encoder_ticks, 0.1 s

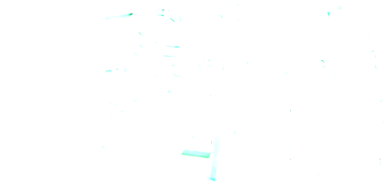R joints 112 27 -90 96 -69 98 -109, 432 -89 179, 0 0 -100, 0 -100 0, 128. L joints 133 81 -112 124 107 -103 152, 327 355 138, 0 0 -100, 95 31 0, 20. Torso joints 298. Base. Camera -231 837 403, 73 -58 -36, -62 -79 1
3323,2351,1025,3136,1261,3161,802,128,3566,2966,768,3465,3265,876,3779,20,298,0,0,2048

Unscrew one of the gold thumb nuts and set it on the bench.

3323,2351,1025,3136,1261,3161,802,128,3571,2960,781,3453,3277,862,3750,12,298,0,0,2048
